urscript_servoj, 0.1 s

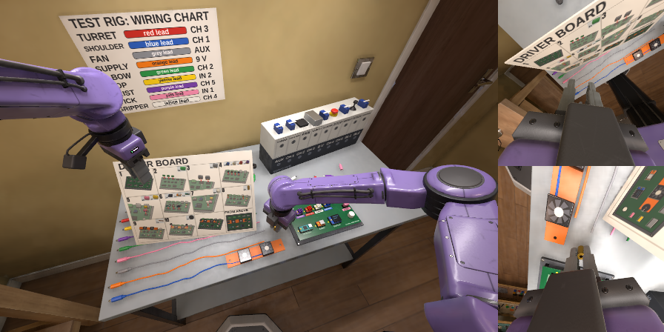R joints 92 37 65 109 -75 -79 -37, 433 -114 896, 0 -1 -100, 72 69 0, 12. L joints 170 3 1 110 15 -70 -12, 456 254 1171, 0 0 -100, -55 -83 0, 24. Torso joints 830. Base. Camera 130 -4 1545, 68 -3 -74, -5 -100 0
servoj([1.6025, 0.6411, 1.1279, 1.9076, -1.3058, -1.3797, -0.6544]) # right
rq_move(222) # right
servoj([2.9591, 0.0571, 0.0105, 1.9234, 0.2671, -1.2150, -0.2172]) # left
rq_move(190) # left
set_torso([0.830])
set_base([0.000, 0.000, 0.0000])

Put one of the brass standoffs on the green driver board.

servoj([1.6856, 0.7134, 1.1599, 1.9601, -1.2014, -1.4606, -0.6205]) # right
rq_move(255) # right
servoj([2.9623, 0.0566, 0.0112, 1.9234, 0.2685, -1.2184, -0.2155]) # left
set_torso([0.829])
set_base([0.000, 0.000, -0.0002])
